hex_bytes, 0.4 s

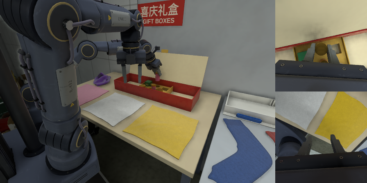R -28 210 549, 0 100 0, 100 0 -3, 50. L 130 304 903, 42 85 33, 61 0 -79, 31. Base. Camera 433, -1 44 90, 100 3 0

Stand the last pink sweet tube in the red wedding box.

8008008008008008008BC71F7FE96A800800800CB2800800800
